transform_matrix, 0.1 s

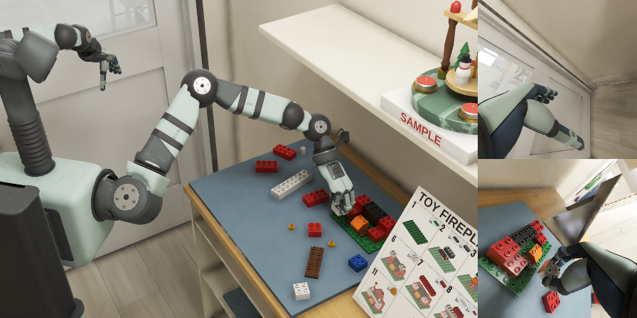R 288 -651 86, -1 -1 -100, -74 -67 2, 26, tips 13 20 104, 20 59 105, 5 59 105, -9 36 47. L 516 59 234, 0 0 -100, -100 0 0, 81, tips 13 10 103, 18 -89 104, 3 -89 105, -11 -90 102. Base. Camera -806 -761 1063, 75 25 -61, 28 -96 -5
right matrix: 0.671 -0.741 -0.013 0.288 -0.741 -0.671 -0.010 -0.651 -0.002 0.016 -1.000 0.086; gripper: 0.026; thumb: 0.013 0.020 0.104; index: 0.020 0.059 0.105; middle: 0.005 0.059 0.105; ring: -0.009 0.036 0.047
left matrix: 0.000 -1.000 -0.001 0.516 -1.000 0.000 0.002 0.059 -0.002 0.001 -1.000 0.234; gripper: 0.081; thumb: 0.013 0.010 0.103; index: 0.018 -0.089 0.104; middle: 0.003 -0.089 0.105; ring: -0.011 -0.090 0.102
base: 0.000 0.000 0.000

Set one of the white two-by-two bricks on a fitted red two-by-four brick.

right matrix: 0.703 -0.712 -0.003 0.322 -0.711 -0.703 -0.015 -0.672 0.008 0.013 -1.000 0.072; gripper: 0.012; thumb: 0.014 0.038 0.099; index: 0.019 0.050 0.103; middle: 0.004 0.051 0.103
left matrix: 0.000 -1.000 -0.002 0.516 -1.000 0.000 0.003 0.059 -0.003 0.002 -1.000 0.234
